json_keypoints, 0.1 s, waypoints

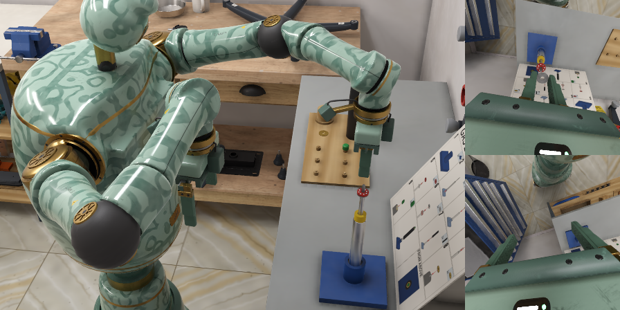R 282 -162 359, 0 0 -100, 0 100 0, 110. L 562 36 336, 0 1 -100, -3 100 1, 23. Base. Camera 610 -969 1099, -25 76 -60, 96 28 -4
{"right": {"points": [282.4, -162.3, 479.4, 282.3, -227.3, 359.4, 282.3, -97.3, 359.3]}, "left": {"points": [562.7, 34.2, 456.2, 561.9, 57.0, 336.5, 563.0, 14.2, 335.9]}, "base": [0.0, 0.0, 0.000]}

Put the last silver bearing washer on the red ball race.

{"right": {"points": [282.5, -161.6, 479.8, 282.4, -226.7, 359.8, 282.5, -96.7, 359.8]}, "left": {"points": [562.7, 32.1, 457.4, 563.6, 43.1, 337.5, 563.9, 23.1, 337.3]}, "base": [0.0, -0.3, 0.000]}
